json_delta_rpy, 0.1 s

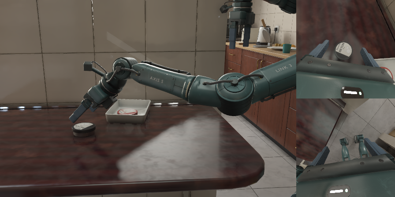R 415 36 1077, 0 0 -100, 0 -100 0, 110. L 663 582 891, 67 25 -70, 35 -93 1, 100. Camera -50 1094 1165, 64 -73 -26, -75 -66 -1

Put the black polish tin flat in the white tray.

{"left": {"position": {"x": 0.2, "y": -0.1, "z": -9.4}, "grip": 0.80}}
